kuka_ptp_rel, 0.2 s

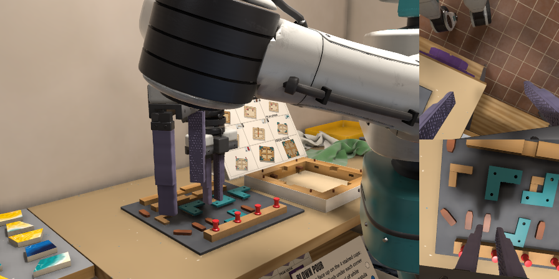R joints 84 49 -90 101 -95 86 87, 466 -241 78, 0 0 -100, -58 -82 0, 24. L joints 108 40 -89 109 107 -97 71, 405 151 241, 0 0 -100, 0 100 0, 128. Torso joints 355. Base. Camera 206 727 458, 26 -94 -23, -97 -26 -2

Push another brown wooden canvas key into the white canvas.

R: PTP_REL {A1 0.45, A2 -5.56, A3 -0.73, A4 -3.01, A5 0.13, A6 -0.26, A7 2.58}
